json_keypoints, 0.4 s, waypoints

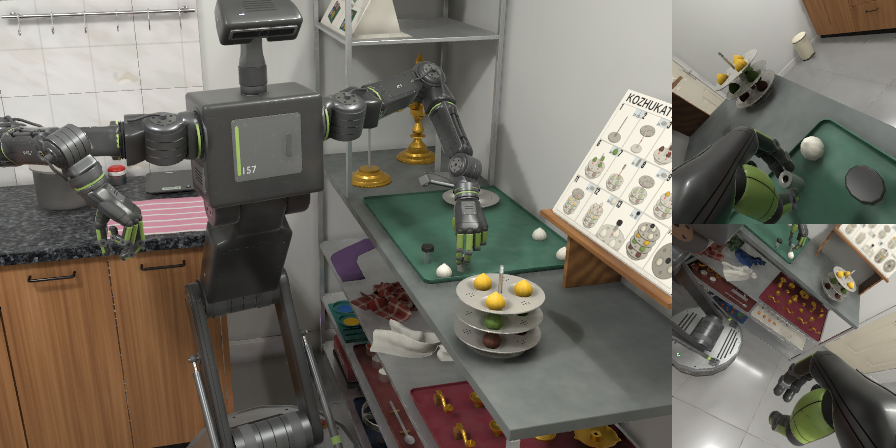R 277 -378 224, -7 -22 -97, 26 94 -23, 18, tips 15 31 124, 23 63 126, 6 63 125, -10 40 66, -21 39 60. L 258 430 41, 4 -2 -100, -91 42 -4, 18, tips 15 -29 124, 24 -62 125, 6 -61 125, -10 -41 66, -22 -39 60. Base. Camera 1650 -538 800, -84 38 -37, 42 91 -1
{"right": {"points": [285.2, -351.9, 340.3, 272.3, -395.9, 227.8, 282.1, -360.5, 219.2], "thumb": [15.0, 30.6, 124.4], "index": [23.3, 63.4, 125.7], "middle": [6.1, 63.1, 125.3], "ring": [-10.1, 40.4, 66.0], "little": [-21.1, 39.0, 59.7]}, "left": {"points": [253.6, 432.6, 160.4, 240.6, 437.8, 39.7, 275.0, 421.8, 41.3], "thumb": [15.4, -28.7, 124.0], "index": [23.6, -62.4, 125.2], "middle": [6.2, -61.0, 125.2], "ring": [-9.6, -40.6, 65.6], "little": [-21.6, -39.0, 59.9]}, "base": [0.0, 0.0, 0.000]}

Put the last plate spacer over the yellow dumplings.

{"right": {"points": [285.6, -351.9, 340.2, 272.8, -395.8, 227.7, 282.5, -360.6, 219.1], "thumb": [14.9, 31.5, 124.4], "middle": [6.0, 62.8, 125.1], "ring": [-10.2, 40.7, 65.9], "little": [-20.8, 39.0, 59.6]}, "left": {"points": [253.9, 430.9, 159.1, 243.5, 435.9, 38.6, 272.6, 422.5, 39.8], "thumb": [14.8, -28.9, 124.1], "index": [23.7, -59.4, 125.3], "middle": [6.2, -57.5, 125.4], "ring": [-9.6, -39.8, 65.1], "little": [-21.1, -39.2, 58.9]}, "base": [0.0, 0.1, 0.000]}
